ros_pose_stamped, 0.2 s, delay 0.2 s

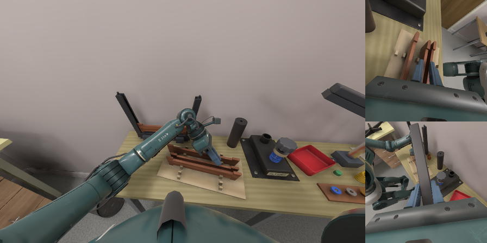R 238 -468 334, 43 66 -62, 84 -55 0, 25. L 366 -156 71, -47 -57 -68, -88 28 37, 16. Base. Head -3 41. Camera 114 -5 495, 76 -4 -65, -6 -100 0
right_pose: {position: {x: 0.2381, y: -0.4676, z: 0.3344}, orientation: {x: -0.791, y: -0.428, z: -0.385, w: 0.207}}
right_gripper: {position: 0.0253}
left_pose: {position: {x: 0.3660, y: -0.1561, z: 0.0707}, orientation: {x: 0.595, y: -0.697, z: 0.069, w: 0.395}}
left_gripper: {position: 0.0157}
base: {forward: 0.0000, left: 0.0000, turn_left: 0.000}
head: {pan: -0.059, tilt: 0.713}

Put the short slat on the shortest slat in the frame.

right_pose: {position: {x: 0.2383, y: -0.4678, z: 0.3347}, orientation: {x: -0.791, y: -0.428, z: -0.385, w: 0.207}}
right_gripper: {position: 0.0013}
left_pose: {position: {x: 0.3658, y: -0.1563, z: 0.0606}, orientation: {x: 0.595, y: -0.697, z: 0.069, w: 0.395}}
base: {forward: -0.0001, left: -0.0001, turn_left: 0.000}
